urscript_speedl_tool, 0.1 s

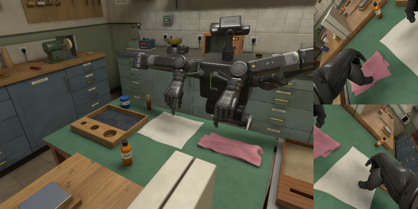R 77 455 854, 1 100 1, -49 1 -87, 38, tips 15 10 124, 15 83 125, 6 43 74, -10 40 66, -21 39 60. L 255 455 729, 1 100 0, 66 -1 76, 38, tips 15 -10 124, 15 -83 125, 7 -44 74, -10 -41 66, -22 -39 60. Base. Camera 556, -2 45 90, 100 5 0

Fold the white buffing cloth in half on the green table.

speedl(in_tool([0.024, -0.001, -0.004, 0.00, 0.00, 0.00]), a=5) # right
rq_move(154) # right
set_thumb([0.000, 0.000, 0.000]) # right
set_index([0.000, 0.000, 0.000]) # right
set_middle([0.000, 0.000, 0.000]) # right
set_ring([0.000, 0.000, 0.000]) # right
set_little([0.000, 0.000, 0.000]) # right
speedl(in_tool([-0.023, 0.006, 0.001, 0.00, 0.00, 0.00]), a=5) # left
rq_move(154) # left
set_thumb([0.000, 0.000, 0.000]) # left
set_index([0.000, 0.000, 0.000]) # left
set_middle([0.000, 0.000, 0.000]) # left
set_ring([0.000, 0.000, 0.000]) # left
set_little([0.000, 0.000, 0.000]) # left
set_base([0.010, -0.053, 0.00])
